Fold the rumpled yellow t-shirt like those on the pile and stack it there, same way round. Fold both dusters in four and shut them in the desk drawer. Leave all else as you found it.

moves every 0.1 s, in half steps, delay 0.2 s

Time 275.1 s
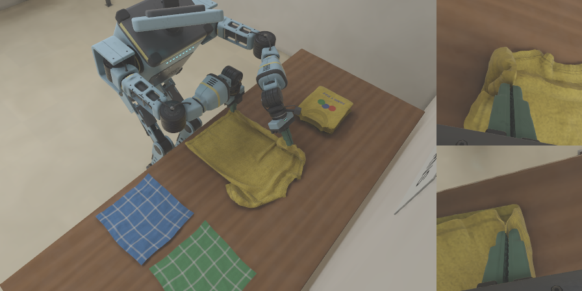C553 R530773505511599507567487573002e467724449 L588762448544577453432493427002e562715550

R485502486505500497500 L469506466498500501500
R485504486503500497500 L469506468498500501500
R487508487503500497500 L470514470497500503500
R488510489505500495500 L472522473
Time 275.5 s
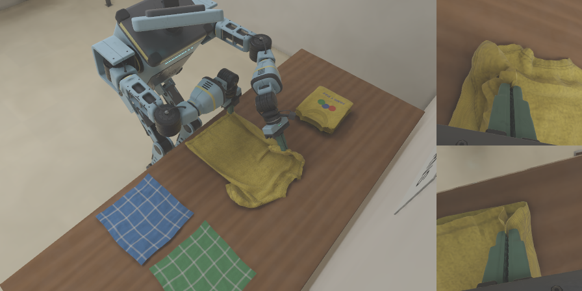C553 R527773502513599510567484572002e463726444 L581763441543576452433491427002e556715544

R490512489505500495500 L475528475498500501500
R490516489505500497500 L477530476498500501500
R492520492505500497500 L482534481497500503500
R493520494505500495500e482510489 L487540487
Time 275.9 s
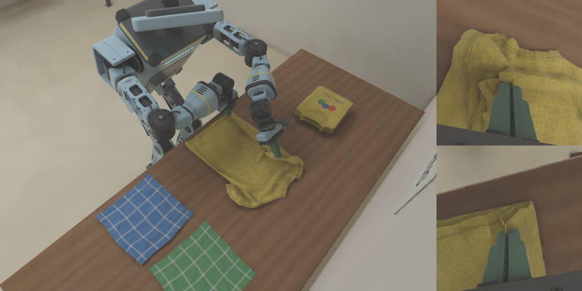C553 R525775500516598513566479572002e458729441 L575768435541576450433489427002e551719538

R497516497 L492534492498500501500
R499512496503500497500 L495524495498500501500
L497512497
hold
